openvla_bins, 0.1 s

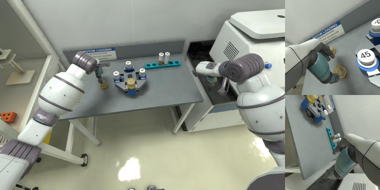R 327 -88 706, 31 27 91, -69 -60 41, 42, tips 21 16 153, 21 100 155, 8 55 93. L -277 -120 852, 1 56 83, 30 79 -54, 64, tips 22 -16 153, 34 -100 154, 9 -100 155. Base. Camera 1499, 0 -56 -83

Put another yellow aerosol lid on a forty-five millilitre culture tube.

128 128 128 128 128 128 90 128 128 128 128 128 128 128 128 128 128 129 129 128 127 127 137 128 128 128 128 128 128 128 128 128 128 128 128
